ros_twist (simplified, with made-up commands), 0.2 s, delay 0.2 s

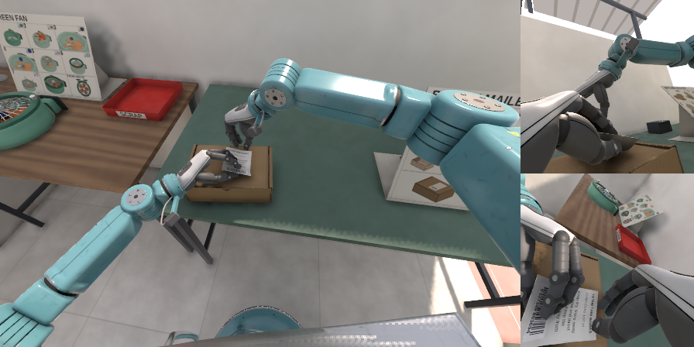R 572 9 117, -2 -1 -100, 67 74 -2, 15, tips 15 32 124, 21 62 125, 4 62 125. L 494 30 103, 15 -87 -46, -65 27 -71, 5, tips 15 -37 125, 21 -57 125, 4 -57 125. Base. Camera 166 -6 511, 60 -6 -80, -9 -100 0

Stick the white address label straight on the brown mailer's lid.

right_twist: {linear: {x: 0.002, y: 0.002, z: -0.046}, angular: {x: 0.00, y: 0.00, z: 0.00}}
right_gripper: {position: 0.015}
right_thumb: {thumb_x: 0.000, thumb_y: 0.000, thumb_z: 0.000}
right_index: {index_x: 0.000, index_y: 0.000, index_z: 0.000}
right_middle: {middle_x: 0.000, middle_y: 0.000, middle_z: 0.000}
left_twist: {linear: {x: 0.000, y: 0.000, z: 0.000}, angular: {x: 0.00, y: 0.00, z: 0.00}}
left_gripper: {position: 0.006}
left_thumb: {thumb_x: 0.000, thumb_y: 0.000, thumb_z: 0.000}
left_index: {index_x: 0.000, index_y: 0.000, index_z: 0.000}
left_middle: {middle_x: 0.000, middle_y: 0.000, middle_z: 0.000}
cmd_vel: {linear: {x: 0.000, y: 0.000}, angular: {z: 0.00}}
